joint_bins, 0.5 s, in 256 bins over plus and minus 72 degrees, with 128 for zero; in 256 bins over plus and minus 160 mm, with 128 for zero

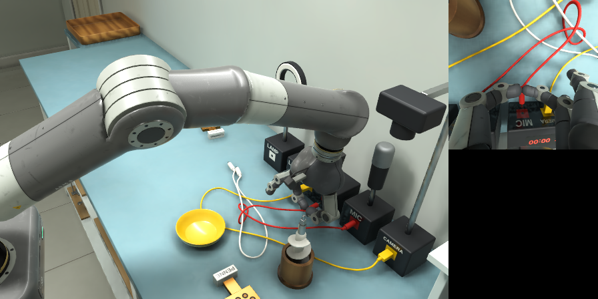R joints 20 53 33 68 -43 82 -117, 730 7 38, -6 13 -99, -23 96 14, 0, tips 0 -15 158, 30 94 176, 0 8 161, -30 95 176. Torso joints 622. Base. Camera 317 -575 689, 28 77 -57, 94 -34 0

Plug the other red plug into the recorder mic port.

128 129 129 126 129 128 128 0 128 128 128 128 128 128 128 128 128 128 128 128 128 128 128 128
